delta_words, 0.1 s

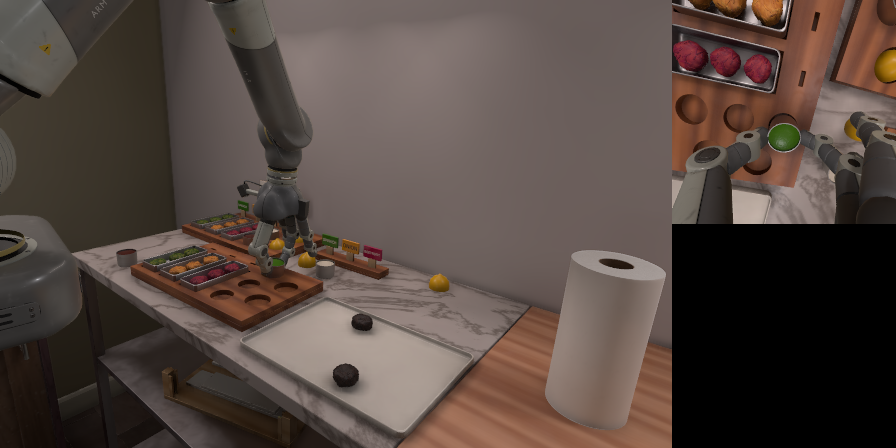R -118 338 859, -9 99 8, 48 -3 88, 36, tips 0 -31 175, 30 95 176, 0 28 178, -30 102 174. Base. Camera 392, 1 28 96, 100 -3 0

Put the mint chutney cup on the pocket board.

R left 3 down 4 tipnear 2 tipright 4 close 14t500527490i500500500m500461482r500506496 B500500500
